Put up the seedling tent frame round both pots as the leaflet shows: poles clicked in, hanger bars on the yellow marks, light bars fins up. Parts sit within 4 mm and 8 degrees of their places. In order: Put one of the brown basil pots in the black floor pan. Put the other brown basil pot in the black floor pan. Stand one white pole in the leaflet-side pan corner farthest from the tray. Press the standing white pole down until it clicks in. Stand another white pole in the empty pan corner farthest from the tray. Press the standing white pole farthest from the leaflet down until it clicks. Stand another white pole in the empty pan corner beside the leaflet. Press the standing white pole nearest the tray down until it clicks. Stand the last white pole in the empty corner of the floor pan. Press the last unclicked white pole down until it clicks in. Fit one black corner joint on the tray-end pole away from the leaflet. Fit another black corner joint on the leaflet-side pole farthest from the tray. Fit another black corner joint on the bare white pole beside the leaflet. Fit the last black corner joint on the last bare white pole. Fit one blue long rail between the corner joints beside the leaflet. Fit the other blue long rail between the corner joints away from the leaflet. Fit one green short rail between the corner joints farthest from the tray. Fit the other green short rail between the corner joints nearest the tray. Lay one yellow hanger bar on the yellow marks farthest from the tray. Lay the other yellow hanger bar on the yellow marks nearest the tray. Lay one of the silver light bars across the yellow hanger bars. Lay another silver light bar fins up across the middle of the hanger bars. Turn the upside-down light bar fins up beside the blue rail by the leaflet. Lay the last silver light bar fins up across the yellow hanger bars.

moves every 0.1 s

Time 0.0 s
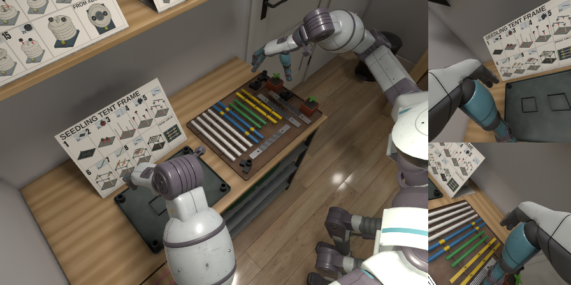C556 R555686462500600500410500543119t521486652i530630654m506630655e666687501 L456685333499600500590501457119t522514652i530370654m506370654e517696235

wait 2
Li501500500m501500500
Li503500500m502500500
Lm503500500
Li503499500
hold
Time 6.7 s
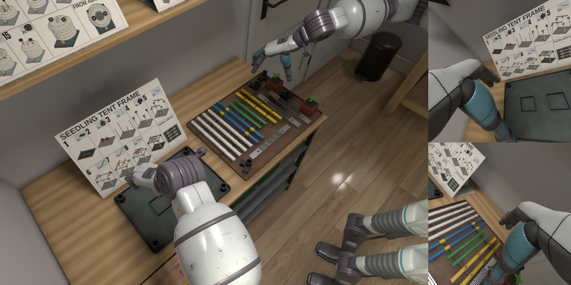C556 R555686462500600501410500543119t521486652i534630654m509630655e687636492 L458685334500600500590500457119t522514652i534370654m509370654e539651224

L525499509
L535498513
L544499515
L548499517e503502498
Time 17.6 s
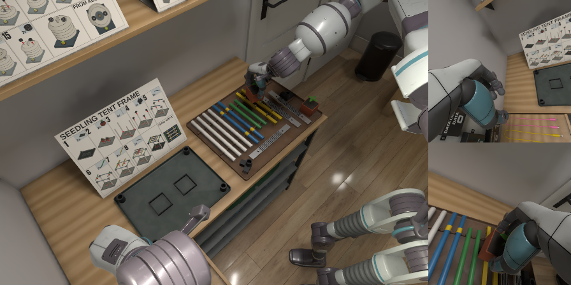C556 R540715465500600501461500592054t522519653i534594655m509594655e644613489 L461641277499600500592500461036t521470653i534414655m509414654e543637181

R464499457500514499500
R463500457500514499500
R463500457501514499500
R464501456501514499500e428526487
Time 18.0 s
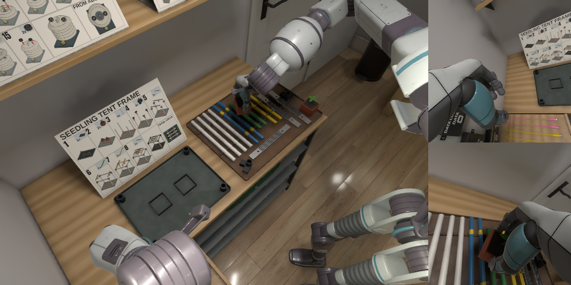C556 R525714447501600500481500598054t522519653i534594655m509594655e616625488 L461641277499600499592500461036t521470653i534414655m509414654e544637181

R464501456500515500500e429523482 L500500500501501500500
R464501457500515500500e432522477
R465502457500514499500e436523473
R464502456500514500500e438519470
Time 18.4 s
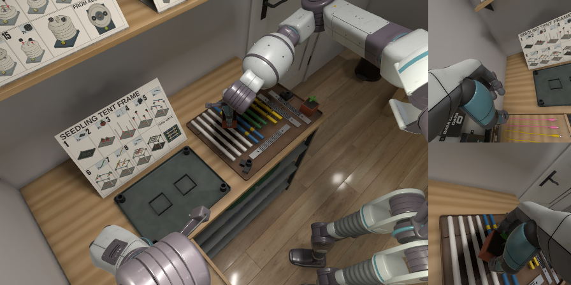C556 R513715431501600500500500600054t522519653i534594655m509594655e588635479 L461641277500600500592500461036t521470653i534414655m509414654e544637181

R465503456500514500500e437509467
R465503457500514500500e437495465
R464501457500514500500e438484462 L500499499
R465502457500514500500e440480458
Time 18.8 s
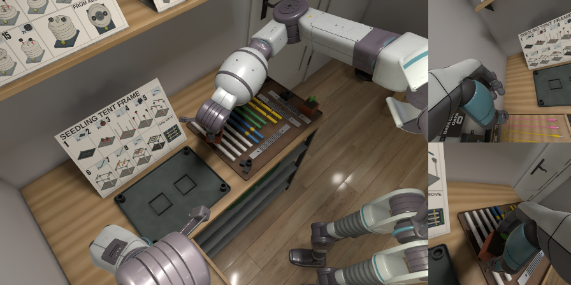C556 R496716410501600500523500597054t522519653i534594655m509594655e561634465 L461641277499600500592501461036t521470653i534414655m509414654e544637181

R466502457500514499500e444477454
R465503457500514500500e447475451
R464503457500514500500e451474448
R466505458500514500500e454476445
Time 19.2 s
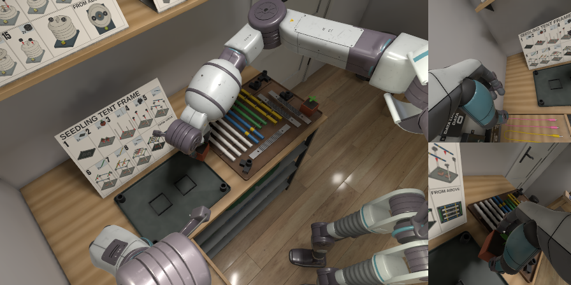C556 R481718392501600500543499591054t522519653i534594655m509594655e538625444 L461642277500600500592500461036t521470653i534414655m509414654e544637181

R465503458500514500500e460477443
R465503458500514500500e466491444
R465505457500514500500e473508446
R466508457500513501500e477517447
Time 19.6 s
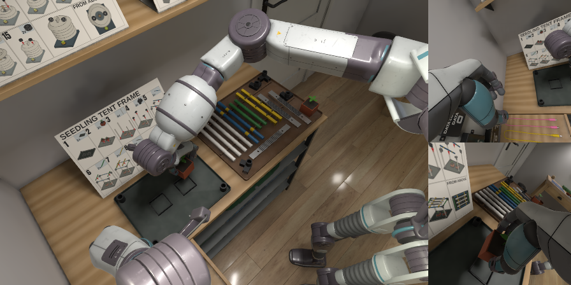C556 R468719376502600500559499581054t522519653i534594655m509594655e523621420 L461641276499600500592501461036t521470653i534414655m509414654e544638181

R465508457500512501500
R466511458500510501500
R468514459500508501500
R472519465500505501500
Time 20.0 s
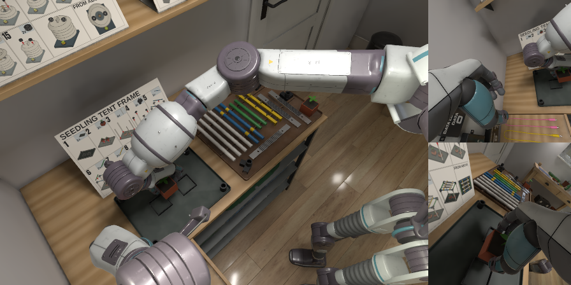C556 R452724356502600500572499569054t522519653i534594655m509594655e516630395 L461642277500600500592500461036t521470653i534414655m509414654e544637181

R479523474500503501500
R489523487
R496517497
R499509502
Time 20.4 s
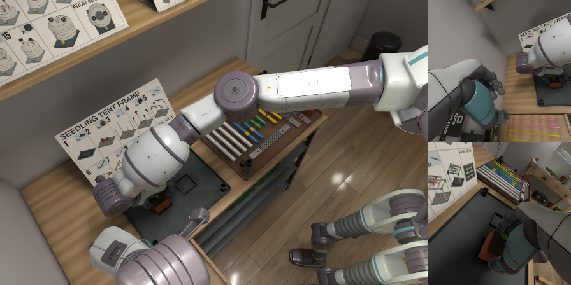C556 R446733349502600500575498567054t522519653i534594655m509594655e515638380 L461641276500600500592501461036t521470653i534414655m509414654e544637181

hold
hold
hold
hold
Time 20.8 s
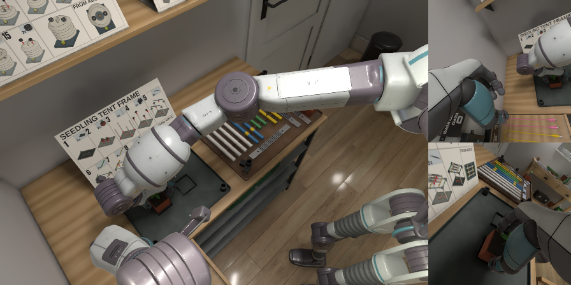C556 R446734349501600500574499567054t522519653i534594655m509594655e515638380 L461641277499600500592501461036t521470653i534414655m509414654e544637181

R500500500t502513498
R501500501499500500500t500512498
R501501502498500500500
R500502502498500500500
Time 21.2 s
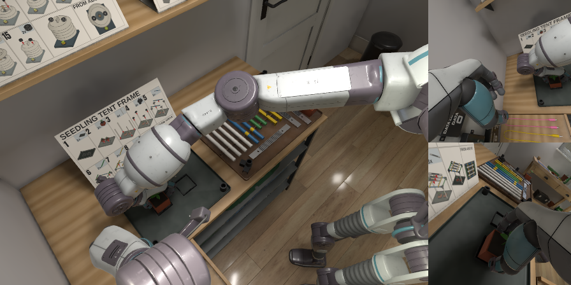C556 R446734349501600499574500567054t522519653i534594654m509594655e515638381 L461641277499600500592501461036t521470653i534414655m509414654e544638181

R500504501
R500504500
R500504500
R500504500
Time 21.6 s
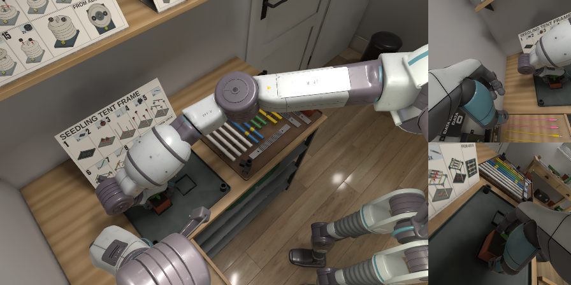C556 R446736349501600498574501567054t521519653i534594654m509594655e515639381 L461641277500600500592501461036t521470653i534414655m509414654e544638181

R501505500
R501505500
R500505500
R500504500
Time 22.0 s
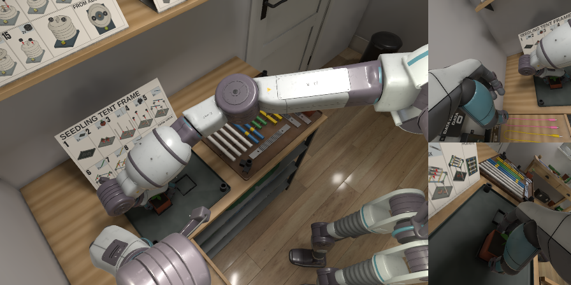C556 R446737349501600498574501567054t521519653i534594654m509594655e516641380 L461641277499600500592501461036t521470653i534414655m509414654e544637181

hold
R500500500
hold
hold
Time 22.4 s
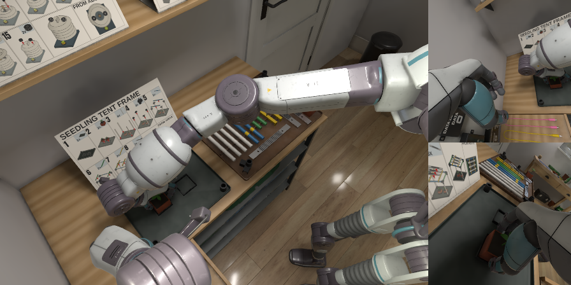C556 R446738349501600498574500567054t521519653i534593654m509594654e516641380 L461642277500600500592501461036t521470653i534414655m509414654e544638181

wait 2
Rt500506500i500497500m500497500
Rt500501500i500499500m500499500
Rt500499500i500501500m500501500
R500500500
Rt500499500i500501500m500501500
Rt500499500i500502500m500502500
Rt500495500i500506500m500506500
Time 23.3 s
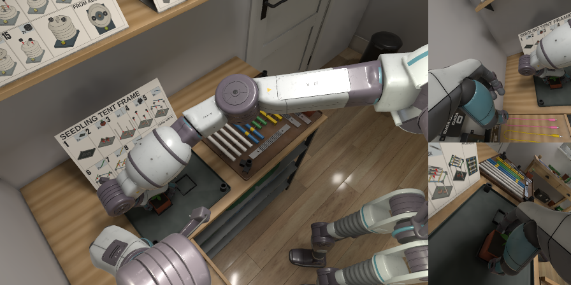C556 R446738349501600498574501567059t521516653i534596654m509596655e516641380 L461641277499600500592501461036t521470653i534414655m509414654e544638181

Rt500493500i500509500m500510500
Rt500495500m500508500
Rt500498500m500504500
Rt500501500
hold
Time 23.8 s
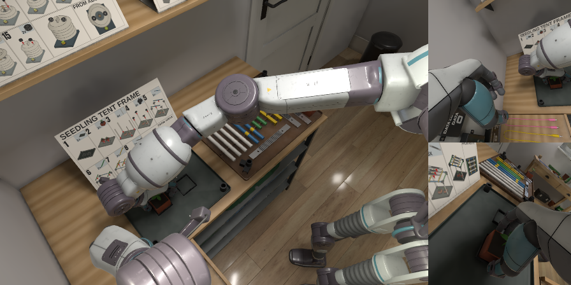C556 R446738349501600498574501567072t521511653i534604655m509604655e516641380 L461641277499600500592501461036t521470653i534414655m509414654e544637181

R500497500
R500491500
R500484500
R500479500
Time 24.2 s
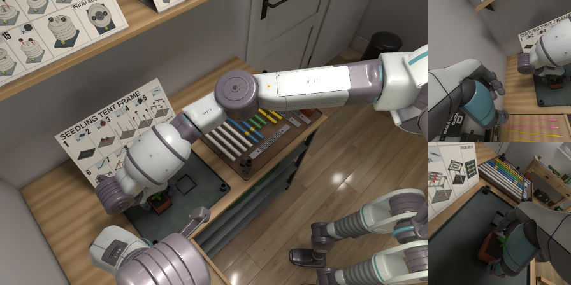C556 R446733349501600498574501567072t521512653i534604655m509604655e515638382 L461641277499600500592501461036t521470653i534414655m509414654e544637181

R500476500
R500474500
R502473501t500499500i500501500
R504469504500501500500
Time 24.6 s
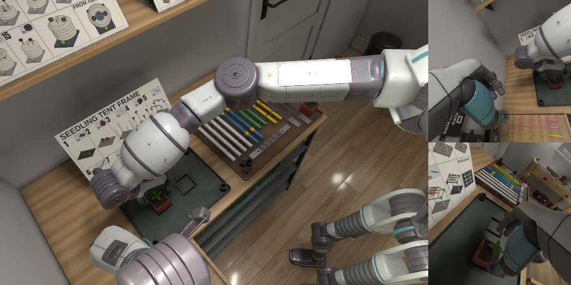C556 R447722350501600498574501567072t521512653i534604655m509604655e515632386 L461641276500600500592501461036t521470653i534414655m509414654e544638181

R512466509500504499500
R523465517500508499500e505472539
R533469525500512499500e510473550
R539475529500516499500
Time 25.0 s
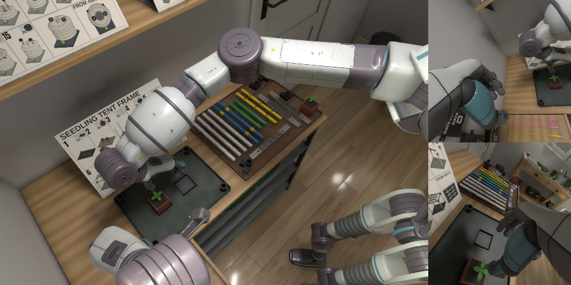C556 R457708357500600499582501557073t521511653i534605654m509604655e517621402 L461641276499600501592501461036t521470653i534414655m509414654e544638181

R543482531499519499500
R544488532500520498500
R544490533500519498500
R545492532500519498500
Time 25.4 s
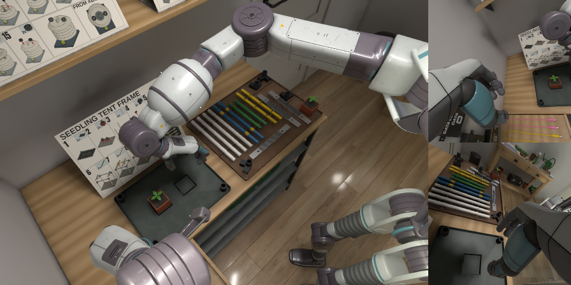C556 R475703370499600499595501533073t521511653i534605654m509604655e526617426 L461641277499600501592501461036t521470653i534414655m509414654e544638181

R546494533500520498500e533495553
R546497533499520499500
R545498533499519499500
R545499533500519498500
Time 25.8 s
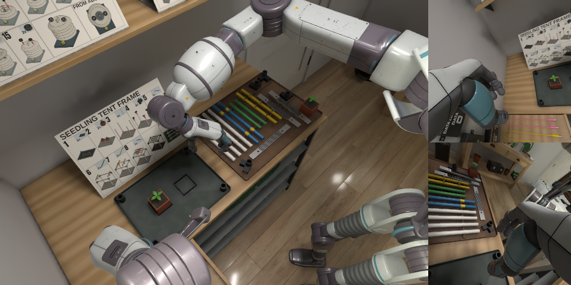C556 R494701384498600499600502505073t521511653i534605654m509604655e542616448 L461641277499600501592501460036t521470653i534414655m509414654e544637181

R545500533500519498500
R545501533500519498500
R545501533500519499500e551499542
R546502533500520499500e554498539
